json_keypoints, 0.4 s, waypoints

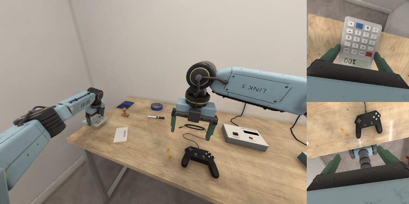R 422 9 215, 0 0 -100, 0 -100 0, 110. L 518 619 49, 0 27 -96, 100 0 0, 100. Camera 107 32 481, 84 32 -45, 35 -94 0
{"right": {"points": [421.7, 8.7, 335.2, 421.7, 73.7, 215.2, 421.7, -56.3, 215.2]}, "left": {"points": [518.9, 586.6, 164.6, 578.3, 619.1, 48.9, 458.7, 619.4, 49.4]}}

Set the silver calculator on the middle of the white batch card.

{"right": {"points": [421.6, 8.6, 335.2, 421.6, 73.7, 215.2, 421.6, -56.3, 215.2]}, "left": {"points": [506.6, 428.9, 164.2, 563.6, 461.4, 48.5, 448.7, 461.8, 49.0]}}
